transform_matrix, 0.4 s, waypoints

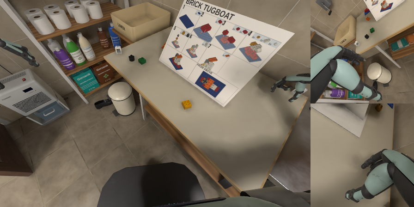R 388 -583 945, -24 -4 -97, 93 28 -24, 39, tips 12 4 105, 12 74 105, 5 37 62. L 397 303 1130, 0 0 -100, -87 49 0, 74, tips 12 4 105, 18 -83 106, 3 -82 105. Base. Camera 142 -9 1338, 54 -7 -84, -11 -99 1
right matrix: -0.277 0.930 -0.242 0.388 0.960 0.277 -0.035 -0.583 0.035 -0.242 -0.970 0.945; gripper: 0.039; thumb: 0.012 0.004 0.105; index: 0.012 0.074 0.105; middle: 0.005 0.037 0.062
left matrix: -0.494 -0.869 0.004 0.397 -0.869 0.494 -0.002 0.303 0.000 -0.004 -1.000 1.130; gripper: 0.074; thumb: 0.012 0.004 0.105; index: 0.018 -0.083 0.106; middle: 0.003 -0.082 0.105
base: 0.000 0.000 0.000

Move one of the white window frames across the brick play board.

right matrix: -0.346 0.932 0.109 0.414 0.853 0.361 -0.377 -0.691 -0.391 -0.037 -0.920 0.970; thumb: 0.013 0.004 0.105; index: 0.013 0.074 0.105
left matrix: -0.494 -0.869 0.003 0.398 -0.869 0.494 -0.003 0.303 0.001 -0.004 -1.000 1.130
